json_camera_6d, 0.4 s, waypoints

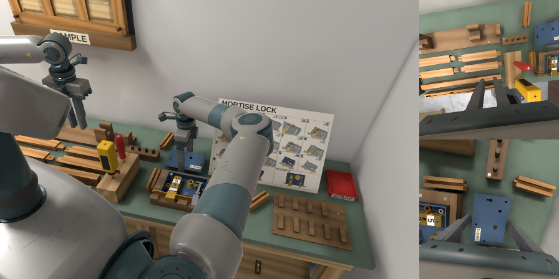R -96 77 1117, -5 78 63, 21 -61 76, 111. L -440 -51 931, -5 78 63, 98 17 -13, 24. Base. Camera 805, 5 -77 -64
{"right": {"position": [-0.096, 0.077, 1.117], "rotation": [-0.976, -0.172, 0.134, 0.213, -0.608, 0.765], "gripper": 0.111}, "left": {"position": [-0.440, -0.051, 0.931], "rotation": [0.208, -0.607, 0.767, 0.977, 0.170, -0.130], "gripper": 0.024}, "base": [0.000, 0.000, 0.000]}

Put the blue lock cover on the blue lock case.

{"right": {"position": [-0.096, 0.077, 1.117], "rotation": [-0.973, -0.183, 0.139, 0.223, -0.609, 0.761], "gripper": 0.091}, "left": {"position": [-0.439, -0.051, 0.930], "rotation": [0.208, -0.608, 0.766, 0.977, 0.172, -0.129], "gripper": 0.024}, "base": [0.000, 0.000, 0.001]}
